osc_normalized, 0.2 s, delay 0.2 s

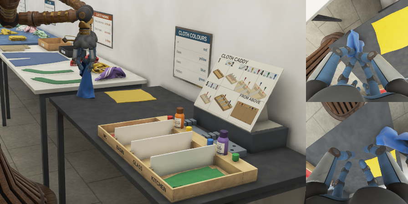R 474 -54 1040, -1 0 -100, 97 26 -1, 22, tips 0 -21 176, 42 0 184, 0 21 178, -42 0 184. L 549 123 1040, 0 0 -100, 96 26 0, 0, tips 0 6 176, 24 1 180, 0 -11 177, -20 0 179. Base. Camera -261 -2190 1521, 46 84 -29, 88 -47 3

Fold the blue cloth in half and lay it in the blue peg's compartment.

[0.000, 0.000, 0.000, 0.000, 0.000, 0.000, 0.51, 0.000, -0.057, 0.008, 0.051, 0.000, 0.005, 0.000, 0.021, -0.007, -0.051, 0.000, 0.005, 0.000, 0.000, 0.000, 0.000, 0.000, 0.000, 1.00, 0.000, 0.000, 0.000, 0.000, 0.000, 0.000, 0.000, 0.000, 0.000, 0.000, 0.000, 0.000, 0.000, 0.000, 0.000]
